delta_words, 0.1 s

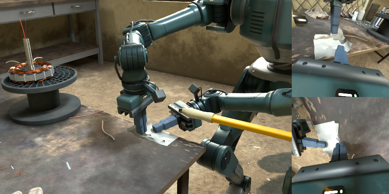R -21 390 718, 7 99 12, -59 14 -80, 2. L 25 419 776, -88 19 -44, -45 2 89, 0. Camera 432, -1 38 92, 100 2 0

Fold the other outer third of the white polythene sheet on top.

R right 8 down 1 away 10 tipnear 13 tipleft 10 close 1 L down 2 tipaway 0 open 1
